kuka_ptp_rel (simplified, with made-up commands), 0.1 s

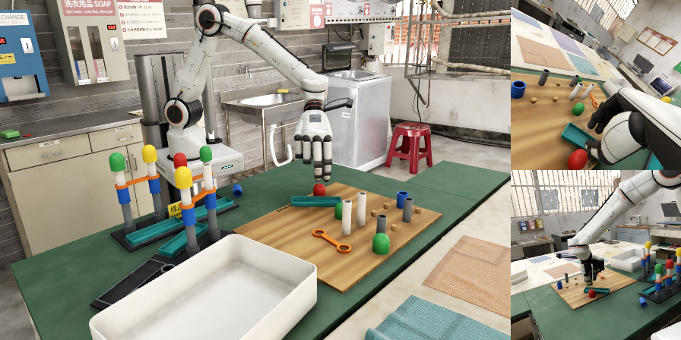R joints -38 21 107 -75 65 96, 612 224 919, 12 -9 -99, 77 -62 15, 22, tips 21 45 177, 34 87 178, 9 88 178, -14 57 94, -30 55 84. Torso joints 478. Base. Camera 1417 -451 1317, -82 46 -34, 50 86 -6

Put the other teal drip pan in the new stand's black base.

PTP_REL {A1 0.30, A2 -0.79, A3 2.51, A4 -0.81, A5 -1.27, A6 2.09}
GRIP(21.5)
